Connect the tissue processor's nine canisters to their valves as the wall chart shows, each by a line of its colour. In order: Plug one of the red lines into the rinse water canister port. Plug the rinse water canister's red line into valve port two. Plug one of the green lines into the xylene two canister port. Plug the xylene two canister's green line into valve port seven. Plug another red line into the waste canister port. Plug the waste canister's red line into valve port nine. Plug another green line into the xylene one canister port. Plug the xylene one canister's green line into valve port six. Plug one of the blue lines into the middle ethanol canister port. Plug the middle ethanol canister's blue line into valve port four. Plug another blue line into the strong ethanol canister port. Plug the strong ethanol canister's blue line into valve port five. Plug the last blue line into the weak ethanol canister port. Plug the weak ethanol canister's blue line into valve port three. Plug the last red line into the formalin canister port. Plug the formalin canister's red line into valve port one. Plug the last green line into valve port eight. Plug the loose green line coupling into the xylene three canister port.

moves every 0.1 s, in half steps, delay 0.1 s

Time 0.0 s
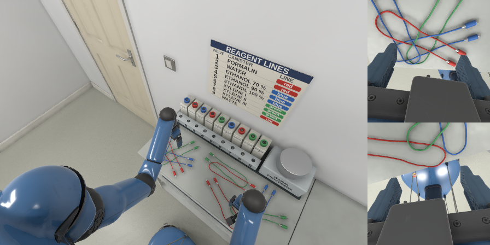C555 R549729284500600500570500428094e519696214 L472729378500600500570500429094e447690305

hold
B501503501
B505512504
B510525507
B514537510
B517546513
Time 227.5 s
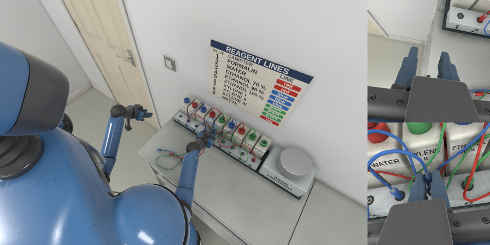C555 R531743396556547569578500437012e483697280 L435717419541574552578500438034e393699315

R499520498
R500518500
R500516500498500501500
R499520498497500503500
R499530498495500504500
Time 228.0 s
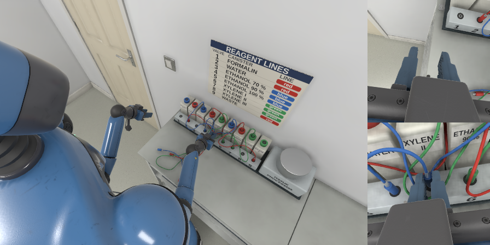C555 R531747396556547569578499437012e484696281 L435717419541574552578500438034e393699315

R499544498493500505500
R499556496492500507500
R499552496
R499550496
R499534496489500506500
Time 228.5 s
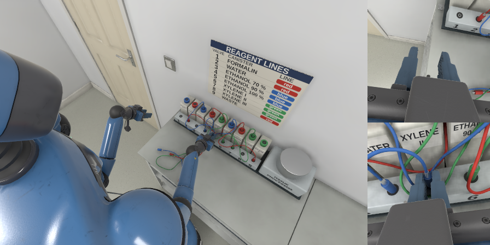C555 R531749396556546569578500437012e484695283 L434716418542574553578500438034e393699315

R499516496493500505500
R499504498496498501500
R499494498500498500500
R498492501
R498492501
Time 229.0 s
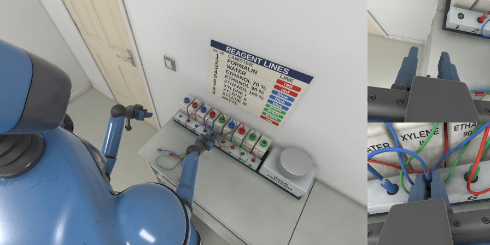C555 R531749396556547569578500437012e484697281 L435717420541575552578500438034e393699315

hold
hold
R497492499502500499522
hold
hold
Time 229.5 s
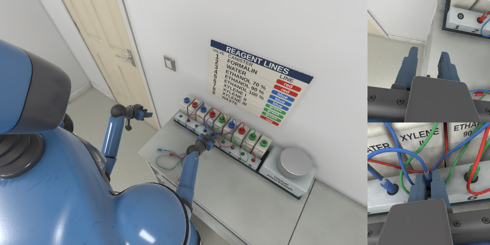C555 R532749396555547569578500437014e484696281 L435717420541575552578500438034e393699315

hold
hold
hold
hold
hold
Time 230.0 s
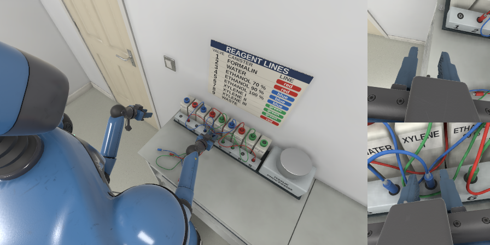C555 R531748396555546569578500437034e484696281 L435717419541575552578500438034e393699315

hold
hold
hold
hold
hold
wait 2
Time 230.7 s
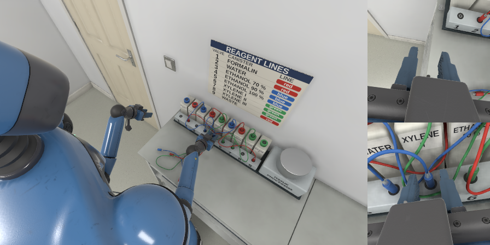C555 R531748396555546569578500437034e484696281 L435717419541574552578500438034e393699315

hold
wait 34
R499496498 L501500497501500502500
R492484490 L503508490500506511500
R482468479 L507518483498512524504
R470448464 L511530471497520539500
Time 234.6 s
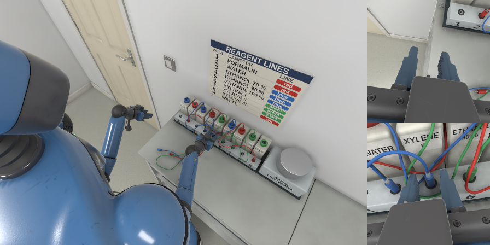C555 R529745394555546569578500437034e483697277 L436719417537578550575507434034e392699316

R463432452 L514538461494526549507
R469426439498500501500 L516544456490532555500
R480428428496500501500 L517546453488536560504
R509446418495500504500 L517548453485536559500
R539468409492500507500 L517548453480538556503
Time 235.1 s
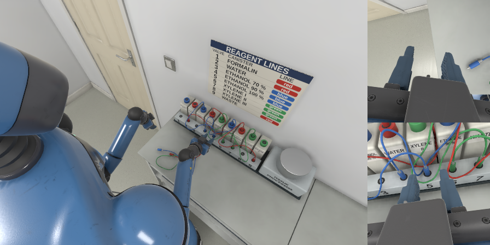C555 R523728379555548568578500438034e480700262 L439730407508592537545530416045e392700320

R558480407490502508500 L517548453477538555500
R564484407488502509500 L519548453474538552503
R564486407488500509500 L518548451469538550500
R561486405488500509500 L516548451466538548500
R561486405488500509500 L511550449471532538500
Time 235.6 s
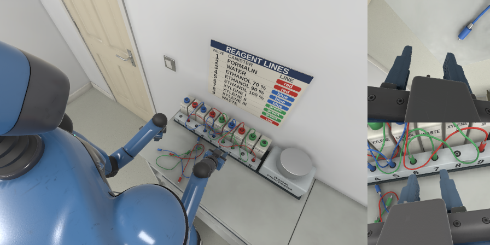C555 R540722350549561562578500438034e472699245 L445745392466593516493515401051e403699332

R562486407488502509500 L507550449478524527500
R562486407488502509500 L501542457485514516500
R563488409488500509500 L500530470491506510500
R560488414488500507500 L499516485
R553488423489502506500 L501504496
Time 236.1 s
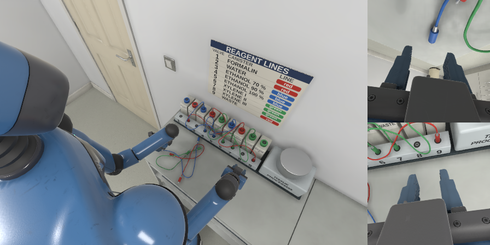C555 R555719328544570557578500438034e467698248 L445755383454588510479500402051e406699333

R541492443491502505500
R529496462493502505500
R514498480
hold
hold
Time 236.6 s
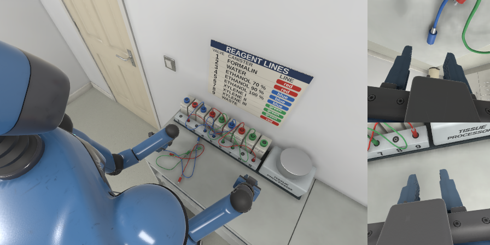C555 R563717316542574552578500437034e470699253 L446755383454588510480500402051e406699332

R500500500
L500502500500500500483
L502518499
L503532497
L501536497
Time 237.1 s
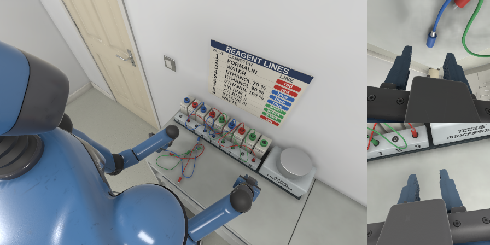C555 R563717316542574552578500437034e470699253 L446758382454588510480500402051e407699333

L502532499499498498500
L500528500
L500524500500500500500
L499514498
L500508500499500498466
